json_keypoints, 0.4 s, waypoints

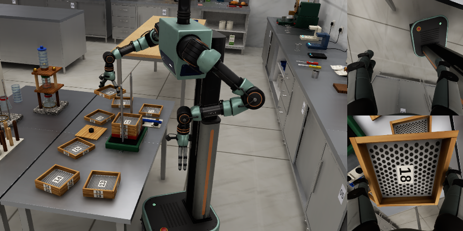R 350 -556 194, 1 0 -100, 60 -80 0, 126, tips 0 -82 141, 12 82 141, -12 82 141. L 123 275 164, 0 1 -100, -27 -96 -1, 126, tips 0 75 145, 12 -74 147, -12 -74 147. Base. Camera 612 1539 1085, -29 -84 -45, -95 30 4
{"right": {"points": [348.7, -556.5, 313.8, 306.2, -497.4, 193.6, 393.2, -614.8, 193.9], "thumb": [0.0, -81.7, 140.7], "index": [11.5, 82.4, 140.6], "middle": [-11.5, 82.4, 140.7]}, "left": {"points": [123.0, 273.8, 284.5, 103.1, 204.6, 163.8, 142.8, 345.2, 165.1], "thumb": [0.0, 75.1, 145.4], "index": [11.5, -74.1, 146.5], "middle": [-11.5, -74.1, 146.5]}, "base": [0.0, 0.0, 0.000]}

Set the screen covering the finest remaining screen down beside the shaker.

{"right": {"points": [350.3, -550.1, 317.8, 307.6, -491.9, 197.3, 394.7, -609.2, 198.4], "thumb": [0.0, -53.4, 149.2], "index": [11.5, 59.3, 148.6], "middle": [-11.5, 57.4, 149.7]}, "left": {"points": [124.0, 280.5, 282.2, 104.0, 210.5, 162.1, 143.8, 351.0, 162.3]}, "base": [-5.6, 81.4, 0.152]}
